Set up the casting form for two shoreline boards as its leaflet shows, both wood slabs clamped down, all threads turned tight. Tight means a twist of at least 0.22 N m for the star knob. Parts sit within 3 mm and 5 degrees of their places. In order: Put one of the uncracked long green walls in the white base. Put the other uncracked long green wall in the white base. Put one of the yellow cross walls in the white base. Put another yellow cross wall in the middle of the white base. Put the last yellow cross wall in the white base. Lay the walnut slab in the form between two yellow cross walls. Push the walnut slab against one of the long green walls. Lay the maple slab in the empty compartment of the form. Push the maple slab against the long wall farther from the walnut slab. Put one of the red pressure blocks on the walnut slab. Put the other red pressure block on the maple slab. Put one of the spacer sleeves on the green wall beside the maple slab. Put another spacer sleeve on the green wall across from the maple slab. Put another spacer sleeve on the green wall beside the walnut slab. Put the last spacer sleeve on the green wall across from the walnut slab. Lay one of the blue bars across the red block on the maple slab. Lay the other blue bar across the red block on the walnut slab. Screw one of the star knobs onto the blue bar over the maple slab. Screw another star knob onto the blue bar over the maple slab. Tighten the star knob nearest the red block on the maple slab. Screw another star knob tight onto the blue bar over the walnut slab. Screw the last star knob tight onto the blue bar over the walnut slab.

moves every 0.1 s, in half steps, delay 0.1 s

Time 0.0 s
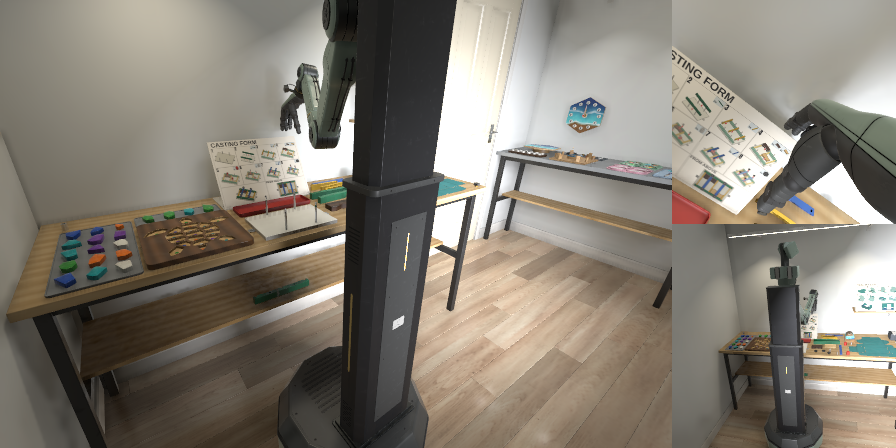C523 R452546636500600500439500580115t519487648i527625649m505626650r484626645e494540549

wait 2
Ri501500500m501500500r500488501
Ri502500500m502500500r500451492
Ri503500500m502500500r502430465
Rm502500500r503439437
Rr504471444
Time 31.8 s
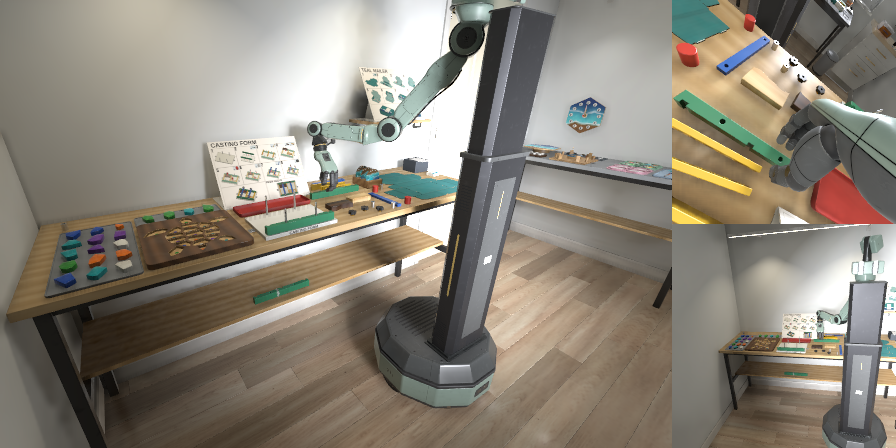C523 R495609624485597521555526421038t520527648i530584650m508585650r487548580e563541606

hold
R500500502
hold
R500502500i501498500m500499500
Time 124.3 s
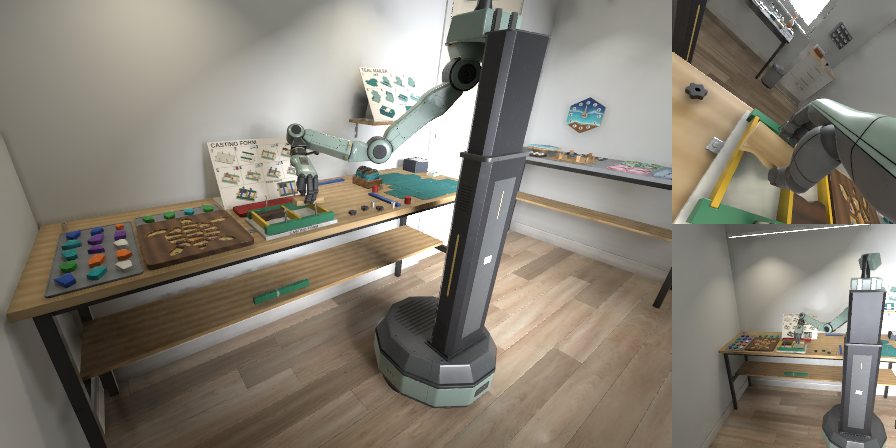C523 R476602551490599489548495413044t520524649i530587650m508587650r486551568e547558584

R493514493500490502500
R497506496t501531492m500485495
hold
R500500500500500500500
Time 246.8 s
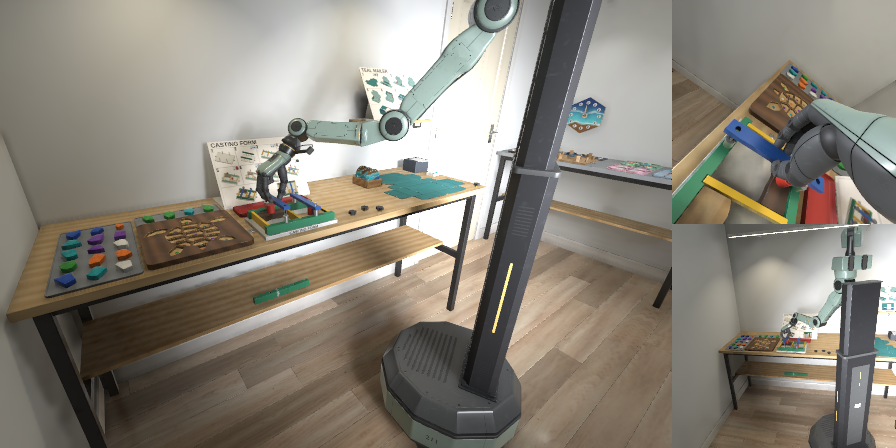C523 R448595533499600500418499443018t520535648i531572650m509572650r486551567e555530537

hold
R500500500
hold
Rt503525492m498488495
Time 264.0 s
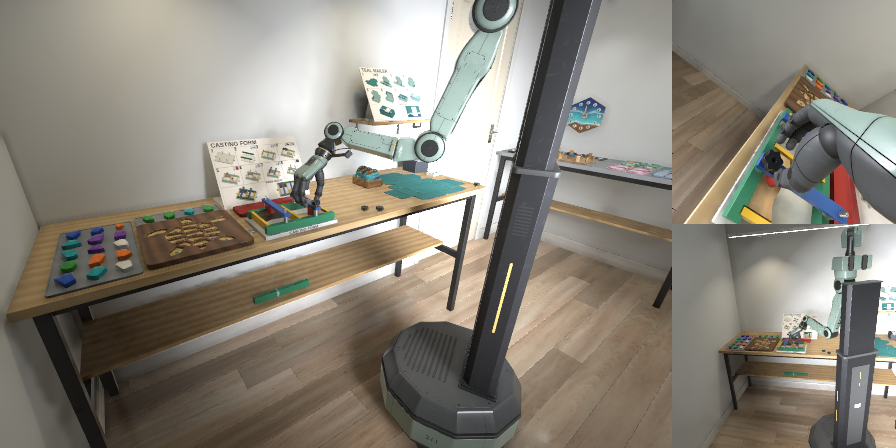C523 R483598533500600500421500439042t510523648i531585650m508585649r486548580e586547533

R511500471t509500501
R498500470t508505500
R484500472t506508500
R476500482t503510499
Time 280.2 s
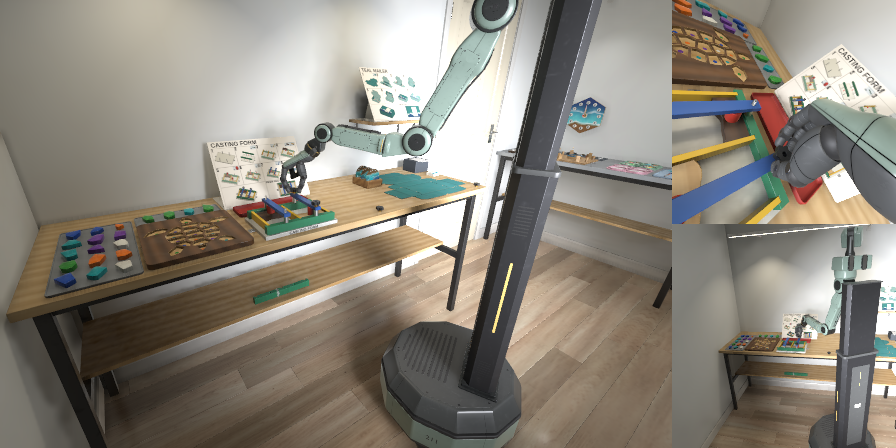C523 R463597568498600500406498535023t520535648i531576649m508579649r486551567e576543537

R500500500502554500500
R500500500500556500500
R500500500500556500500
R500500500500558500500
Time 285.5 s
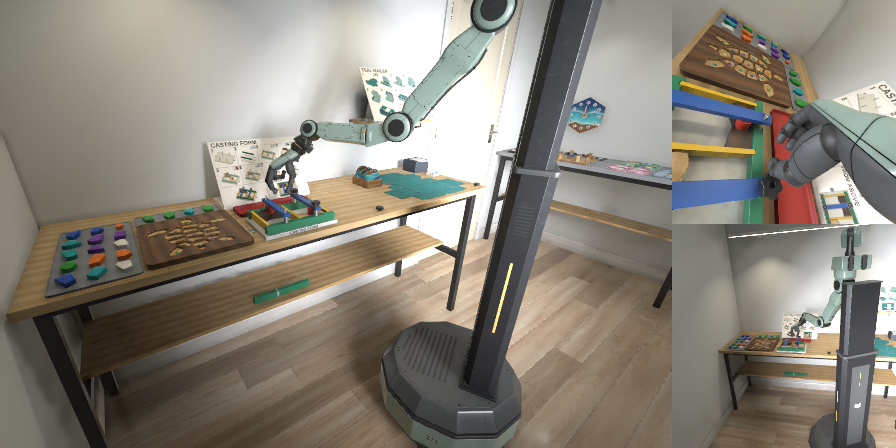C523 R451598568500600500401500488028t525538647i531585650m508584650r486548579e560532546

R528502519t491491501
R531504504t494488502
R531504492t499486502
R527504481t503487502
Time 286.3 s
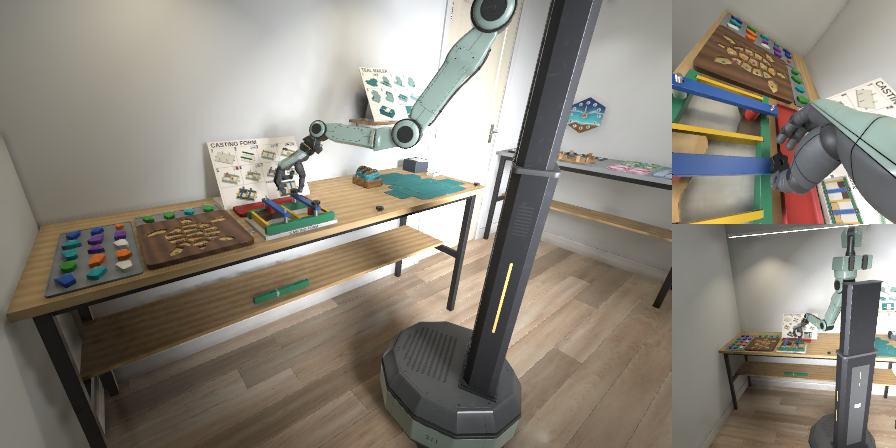C523 R459598567500600500401500487048t515518649i531585650m508584650r486548579e568537544

R474500481t507509500
R468498494t504512499
R469498506t501514499
R473498518t497513498
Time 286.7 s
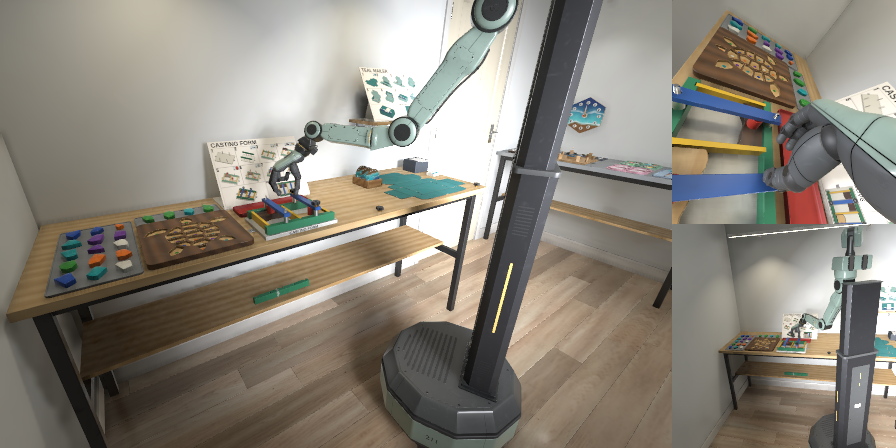C523 R454598563500600500401500487044t527521649i531585650m508584650r486548579e565536544

R481498526t494509499
R492498534t492506499
R505500536t490500500
R520502529t491495501
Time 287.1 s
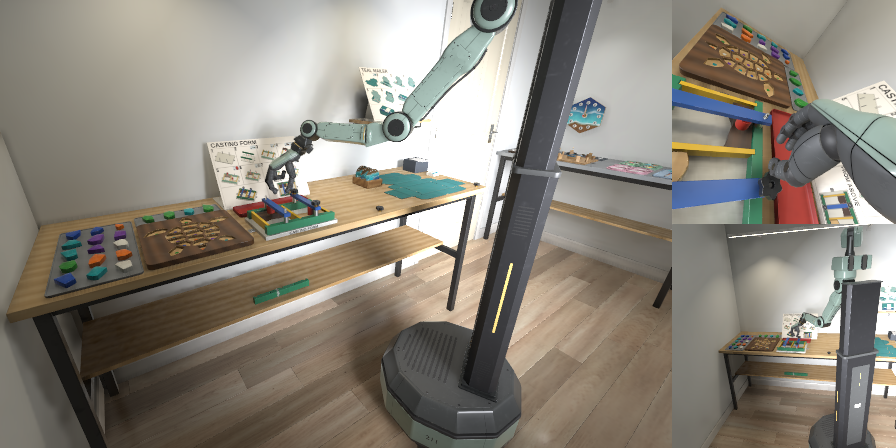C523 R451598568500600500401500488027t524538647i531585650m508584650r486548579e560532546

R528502517t492491501
R532504506t496488502
R531504494t500486502
R527504481t503487502
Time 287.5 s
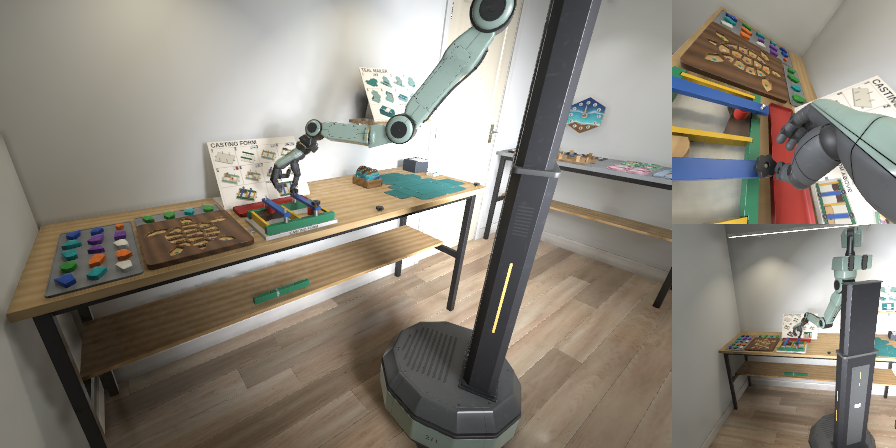C523 R456598572500600500401500487031t513534647i531585650m508584650r486548579e564534547

R519504472t506490502
R508502468t509495502
R494500469t510500501
R482500473t509505500
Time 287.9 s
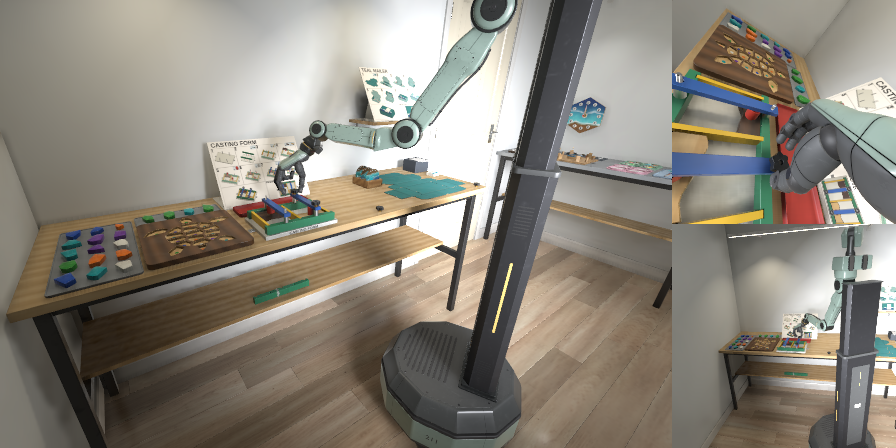C523 R459598566500600500401500487048t517517650i531585650m508584650r486548579e568537544

R474500481t506509500
R470498494t502511499
R469498508t499512499
R473498519t496512498
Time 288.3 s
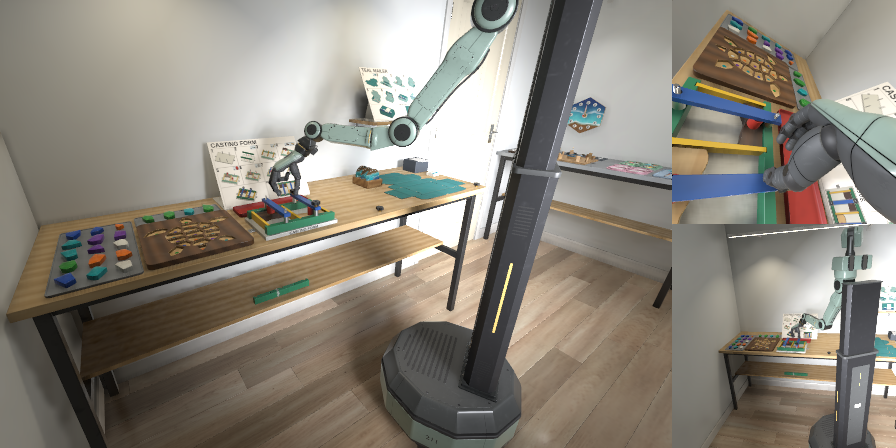C523 R454598563500600500401500487045t527520650i531585650m508584650r486548579e565536543

R479498529t494512498
R488498535t492510498
R499500539t489504499
R507504527t488497501
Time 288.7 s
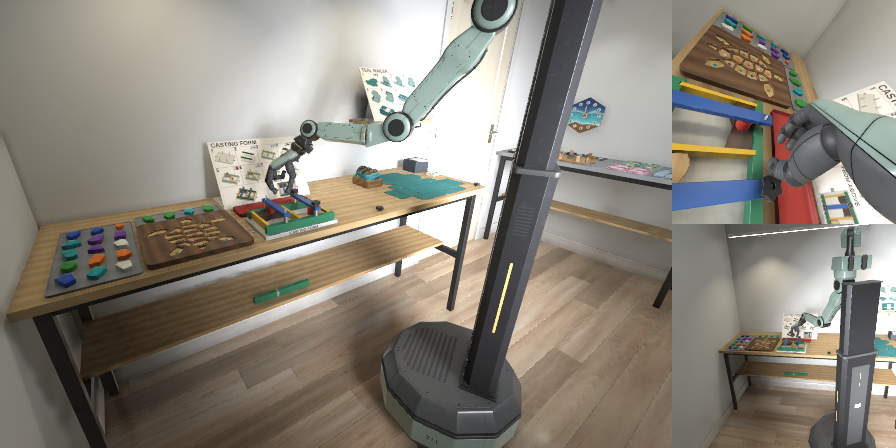C523 R451598568500600500401500488028t526537647i531585650m508584650r486548579e560532546

R508504511t489492502
R506502499t493490502
Rt497491501
Rt501491501
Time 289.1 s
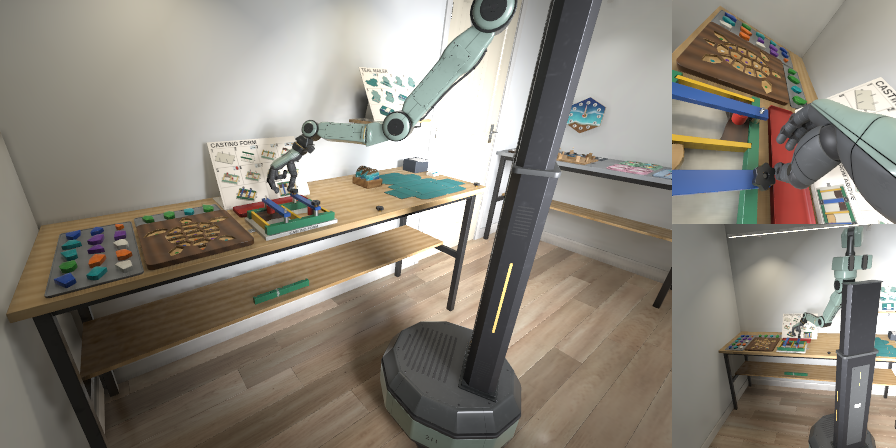C523 R452598571500600500401500487032t513534647i531585650m508584650r486548579e560532548

R511502506t503490501
R524502510t505490502
R533502504t506490502
R531500494t507492502
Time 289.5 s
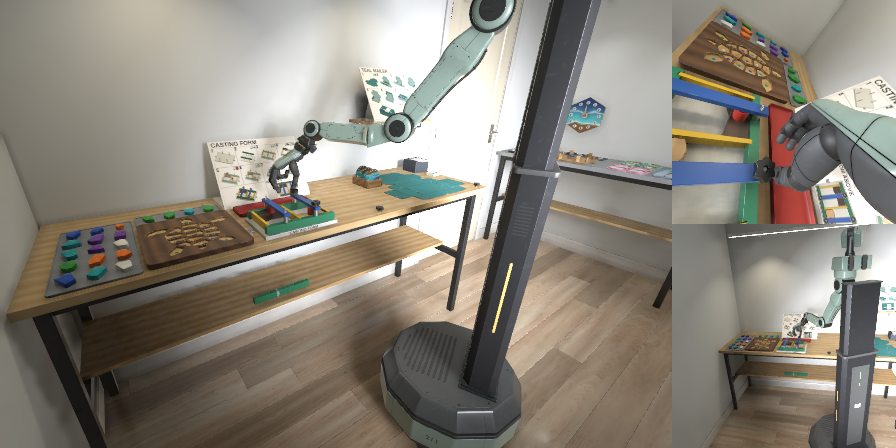C523 R454598572500600500401500487037t513528648i531585650m508584650r486548579e562533548

R525500481t508495501
R515500473t508499500
R504502469t507503500
R492500471t505506500
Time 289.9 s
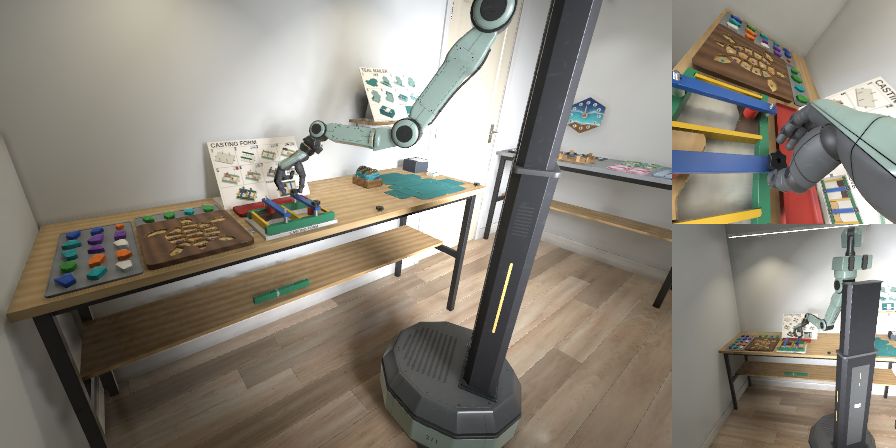C523 R459598568500600500401500487047t519518649i531585650m508584650r486548579e568537545

R483498477t503509499
R475498485t501510499
R468498494500500500500t501513499
R464498503t502519498
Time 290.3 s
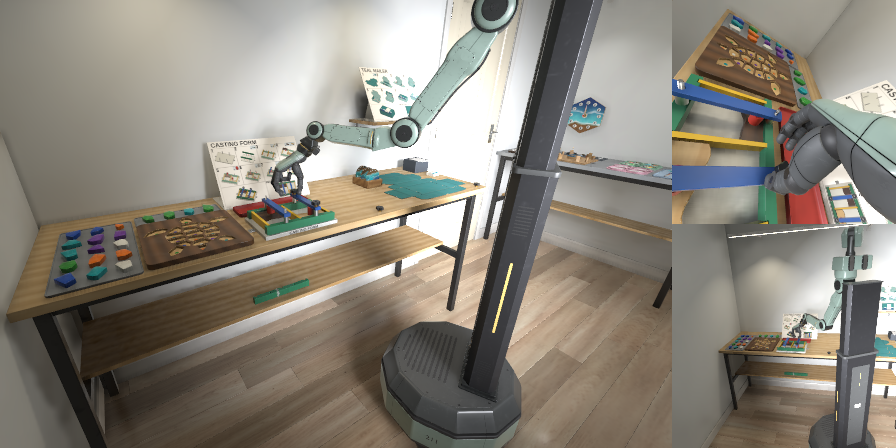C523 R457599564501600500401501487053t521512650i531585650m508584650r486548579e566537543

R466496513t501525498
R467494521t499532497
R478496531t495534496
R487496539t490536495
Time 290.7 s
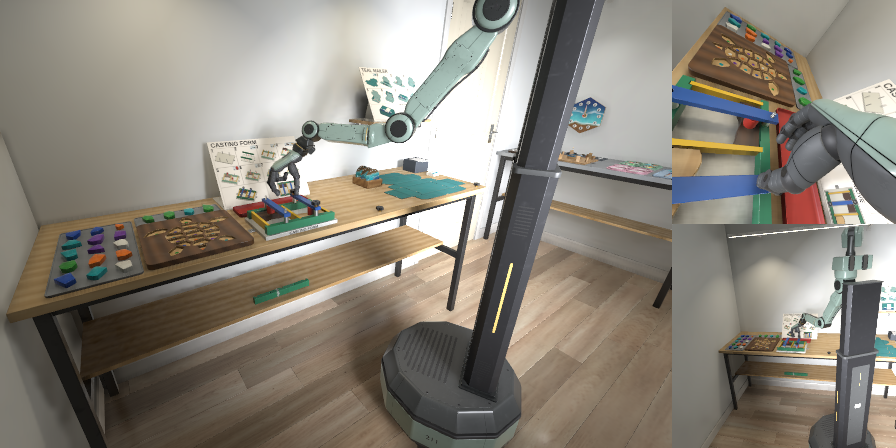C523 R453599565502600499401502487054t533512650i531585650m508584650r486548579e561533545

R498498541t486536494
R506498540t479536493
R510498533t475533492
R511496524t473528492
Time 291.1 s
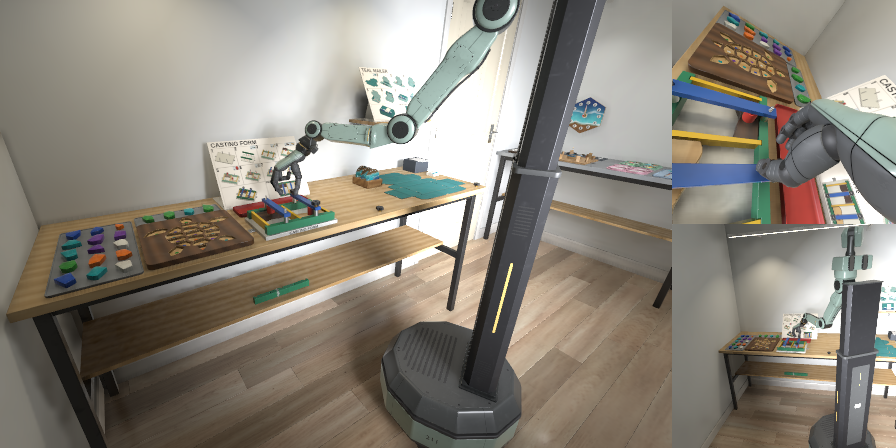C523 R457599568502600499401502488037t541528648i531585650m508584650r486548579e563534546

R507496515t471523493
R506494509t470518494
R509492513503498506500t471513495
R510490520501498506500t474507496
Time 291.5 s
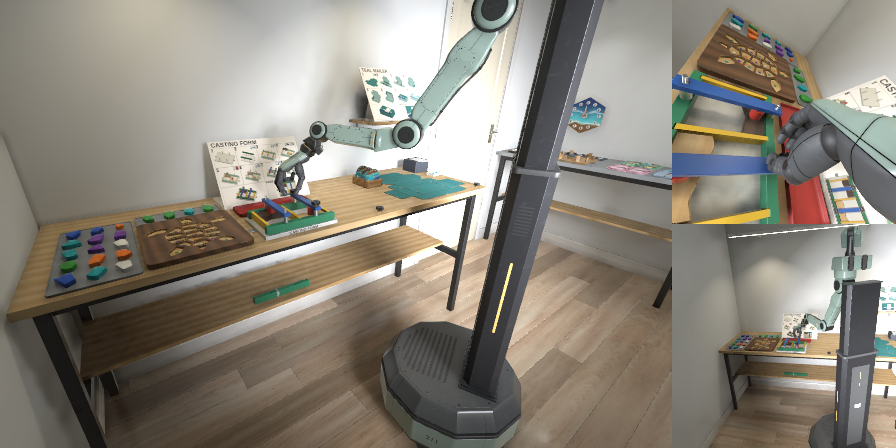C523 R461599566501600499401501488023t531542646i531585650m508584650r486548579e569538544

R507488525501498506500t473502496
R505490526t473499497
Rt474498497
Rt486501497
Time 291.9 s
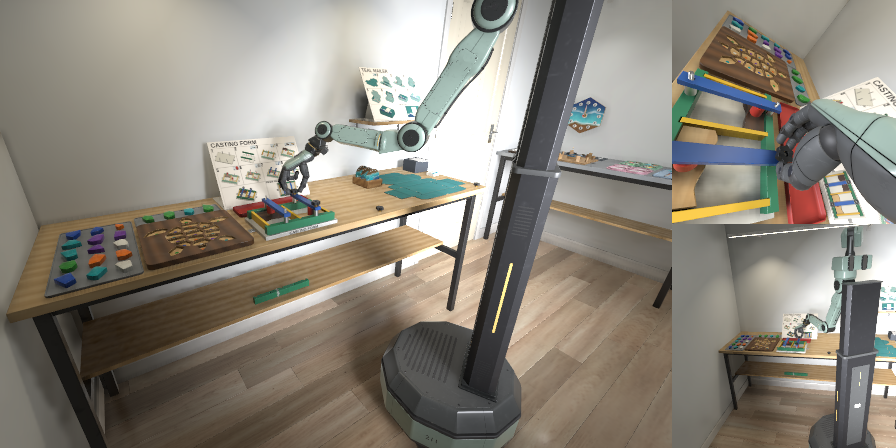C523 R464598569498600500401498488027t506539644i531585650m508585650r486548579e573540543

R496502499t505492503
R498500492t514489505
Rt518495505i500499500m500499500
Rt513501503i500496500m500495500
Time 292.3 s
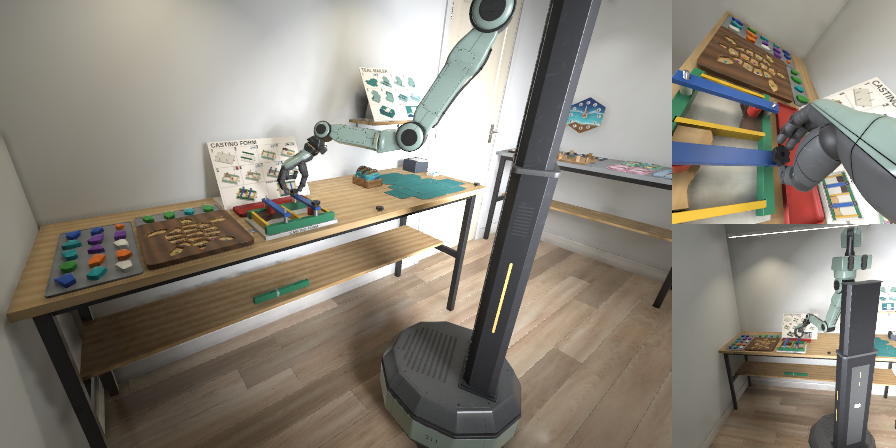C523 R463598568498600500401498487033t510532647i531585650m508584650r486548579e572540544

R501502504t507499501
Ri500496500m500495500
R498502502i500496500m500495500
R500500500i500496500m500495500
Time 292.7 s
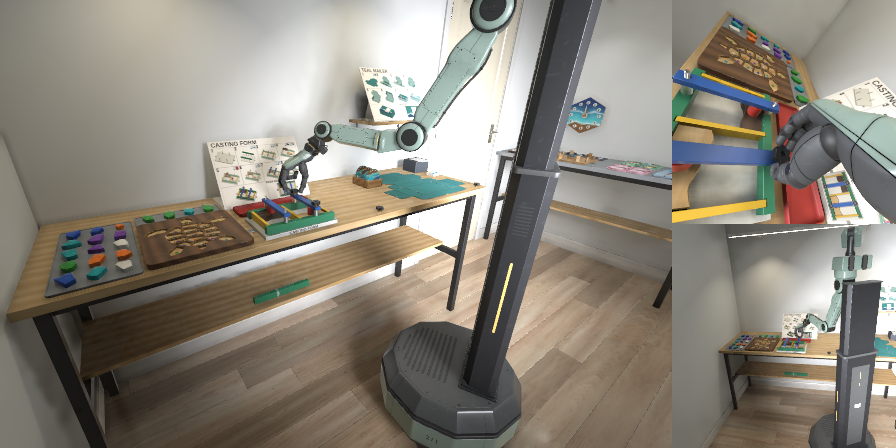C523 R463598569498600500401498487030t519531649i531580650m508579650r486548579e572540544

R502498500500504500500i500496500m501500500
R502500500500524500500i500495500m500501500
R502500500500544500500t501505499i499498499m500496498
R502500500500552502500t502518496i498492498m499490497r500500497
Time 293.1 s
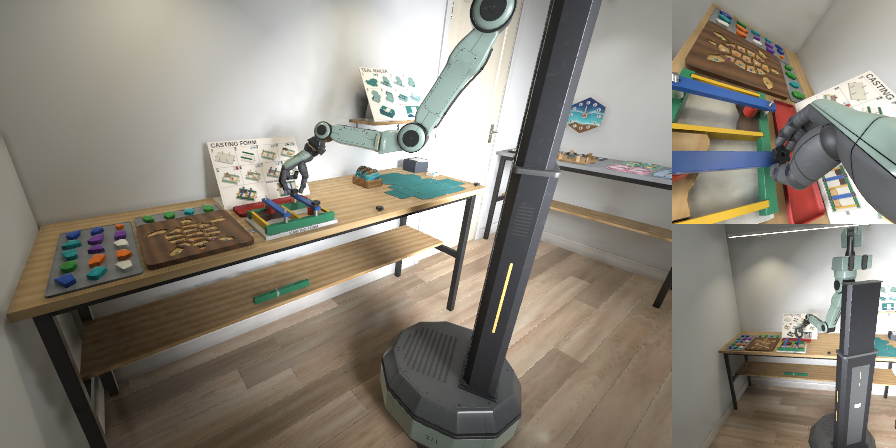C523 R463598569498600500400498500028t519530648i532577650m508579650r486548579e573540543

R502500500500552502500t503529491i497487495m499484494r500500496
R500500500500552500500t503530490i498485495m499483493
R500500500502554500500t503530490i498483495m499482493r500500497
R500498500502554500500i498484495r500500497
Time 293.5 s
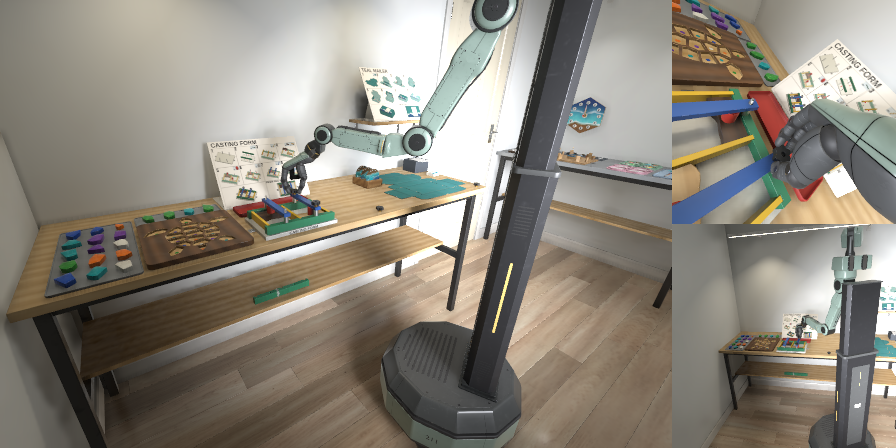C523 R463598569498600501408498539023t520534648i531576650m508577650r486548576e576543537

R500500500500554500500r500500497
R500500500500556500500t502528490i497486495m500484493r500501497
R502500500500558500500t501521494i497490497m500488495r500501497
R502500500500558498500t502522493i497489496m500487495r500501497
